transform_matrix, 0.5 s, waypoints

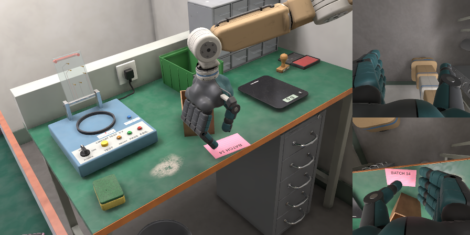R 385 -658 90, -7 2 -100, 99 -14 -7, 45, tips 0 -40 181, 43 31 184, 14 31 184, -14 31 184, -43 31 184. L 653 241 309, 0 0 -100, 0 -100 0, 156, tips 0 97 180, 43 -93 183, 14 -93 183, -14 -93 183, -43 -93 183. Camera 913 -7 678, -44 -72 -54, -82 57 -9
right matrix: 0.146 0.987 -0.070 0.385 0.989 -0.145 0.023 -0.658 0.013 -0.073 -0.997 0.090; gripper: 0.045; thumb: 0.000 -0.040 0.181; index: 0.043 0.031 0.184; middle: 0.014 0.031 0.184; ring: -0.014 0.031 0.184; little: -0.043 0.031 0.184
left matrix: 1.000 -0.002 -0.001 0.653 -0.002 -1.000 0.004 0.241 -0.001 -0.004 -1.000 0.309; gripper: 0.156; thumb: 0.000 0.097 0.180; index: 0.043 -0.093 0.183; middle: 0.014 -0.093 0.183; ring: -0.014 -0.093 0.183; little: -0.043 -0.093 0.183

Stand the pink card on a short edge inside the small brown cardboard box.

right matrix: 0.171 0.982 -0.083 0.381 0.985 -0.171 0.014 -0.652 -0.001 -0.085 -0.996 0.063; gripper: 0.021; thumb: 0.000 -0.020 0.177; index: 0.043 0.022 0.182; middle: 0.014 0.022 0.182; ring: -0.014 0.022 0.182; little: -0.043 0.022 0.182
left matrix: 1.000 -0.001 -0.001 0.653 -0.001 -1.000 0.002 0.241 -0.001 -0.002 -1.000 0.309
